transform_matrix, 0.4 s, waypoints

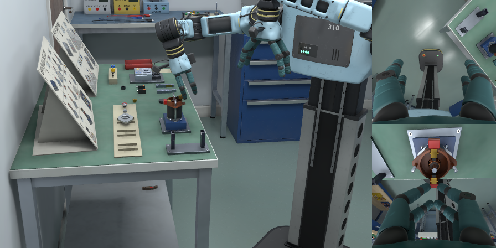R 377 -336 123, -21 25 -95, -72 -69 -2, 11, tips 19 -13 131, 19 14 131, -19 7 129, -19 -8 129. L 408 -52 273, 0 0 -100, 0 -100 0, 112, tips 19 66 131, 19 -66 131, -19 -66 131, -19 66 131. Base. Camera 1591 556 657, -74 -55 -40, -60 80 2
right matrix: 0.657 -0.724 -0.209 0.377 -0.681 -0.689 0.248 -0.336 -0.324 -0.021 -0.946 0.123; gripper: 0.011; thumb: 0.019 -0.013 0.131; index: 0.019 0.014 0.131; middle: -0.019 0.007 0.129; ring: -0.019 -0.008 0.129
left matrix: 1.000 0.000 -0.002 0.408 0.000 -1.000 0.002 -0.052 -0.002 -0.002 -1.000 0.273; gripper: 0.112; thumb: 0.019 0.066 0.131; index: 0.019 -0.066 0.131; middle: -0.019 -0.066 0.131; ring: -0.019 0.066 0.131
base: 0.000 0.000 0.000

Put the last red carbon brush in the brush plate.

right matrix: 0.657 -0.724 -0.209 0.376 -0.681 -0.689 0.248 -0.337 -0.323 -0.021 -0.946 0.119; gripper: 0.000; thumb: 0.019 -0.010 0.130; index: 0.019 0.008 0.129; middle: -0.019 0.008 0.129; ring: -0.019 -0.008 0.130
left matrix: 1.000 0.000 -0.002 0.408 0.000 -1.000 0.001 -0.052 -0.002 -0.001 -1.000 0.273
